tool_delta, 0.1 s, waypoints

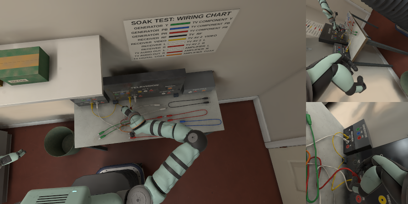R -129 1109 272, 10 93 36, -80 -14 58, 2, tips 15 29 90, 16 48 92, 5 38 53. L -696 1093 38, -17 91 37, -91 0 -41, 8, tips 15 -24 91, 15 -54 92, 6 -36 62. Base. Camera 1218, 0 96 28, 100 0 0

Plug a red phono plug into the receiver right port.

R546557507478507474498t502511495i501489494m500500500 L500500500501500500501t500500500i500501500m500500500 B500501500
